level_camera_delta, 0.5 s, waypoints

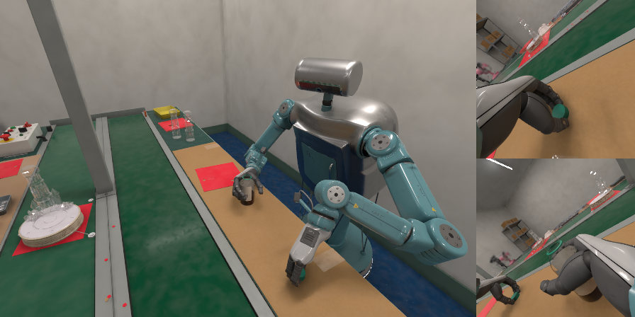R 37 498 672, 33 11 -94, -94 0 -33, 48, tips 15 15 124, 21 81 126, 4 76 125. L 145 552 403, 0 100 0, 61 0 79, 28, tips 15 -23 125, 24 -65 126, 7 -66 125. Camera 567, -1 47 88, 100 2 0

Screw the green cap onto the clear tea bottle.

R500500500500500500484t500507500i500489500m500490500 L491458522501486499482t501486497i499508498m499506498
